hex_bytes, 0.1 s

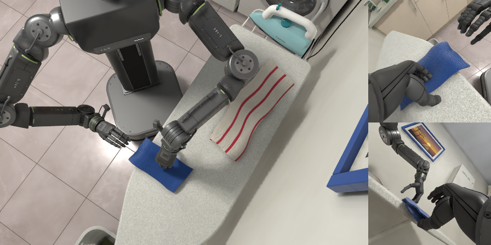R -224 1107 235, 76 38 -53, 31 -92 -22, 52, tips 13 7 104, 18 71 105, 3 72 105, -10 72 102, -23 74 92. L -73 1098 188, 10 95 30, 50 -31 81, 44, tips 13 -10 104, 18 -67 105, 4 -67 105, -10 -68 102, -23 -71 92. Camera 2003, -1 96 26, 100 1 0

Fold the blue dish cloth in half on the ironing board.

8008008008008008005958008008008008008008008008008008008008008008008077E47EF8008008006F9800800800800800800800800800800800800800800800
